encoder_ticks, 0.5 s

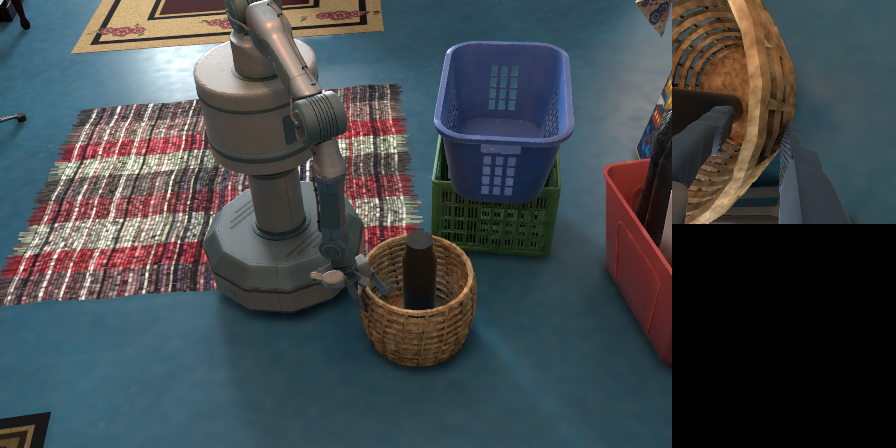R joints 26 103 81 129 16 54, 439 -142 202, 19 14 -97, -47 -86 -22, 60. Torso joints 25. Camera 1317 -1184 1694, -51 56 -66, 78 62 -8
2345,3221,2965,3516,2229,2661,60,25

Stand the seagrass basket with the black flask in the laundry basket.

2344,3237,2942,3496,2225,2682,20,25
